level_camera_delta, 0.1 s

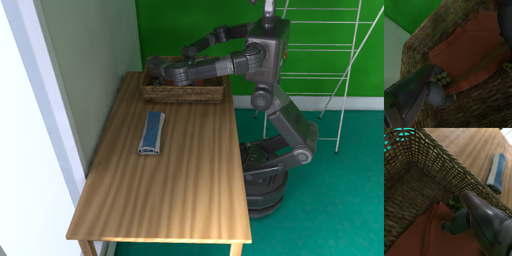R -3 1034 1688, 2 94 33, -4 33 -94, 32, tips 15 24 125, 21 71 125, 4 71 125, -12 71 122, -27 73 109. L -186 1034 1695, 0 99 -12, -4 -12 -99, 34, tips 15 -22 124, 21 -71 125, 4 -72 125, -12 -72 122, -28 -74 109. Base. Camera 1080, 0 62 78, 100 0 0

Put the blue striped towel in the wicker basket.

R500483497496500500504t500498500i500502500m500502500r500503500l500502499 L501483497493500501502t500501500i500499500m500500500r500499500l500498500 B500500500
